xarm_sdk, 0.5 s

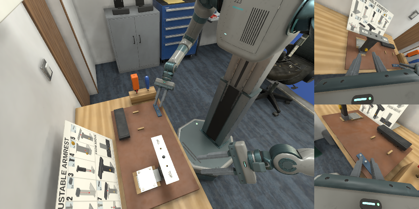R 400 -221 68, 65 38 -66, 51 -86 0, 29. L 513 253 214, 57 -58 -58, -21 -79 57, 43. Base. Camera 782 343 809, -37 -56 -74, -83 56 -1
right.set_servo_cartesian([400.0, -221.3, 67.9, 180.0, -48.9, 30.5])
right.set_gripper_position(192)
left.set_servo_cartesian([512.9, 253.0, 213.6, 135.4, -35.3, 14.5])
left.set_gripper_position(287)
base.move(0.0, 0.0, 0.0)

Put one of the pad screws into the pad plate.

right.set_servo_cartesian([411.7, -214.3, 48.3, 179.9, -48.9, 30.6])
left.set_servo_cartesian([512.9, 253.3, 213.4, 135.4, -35.2, 14.5])
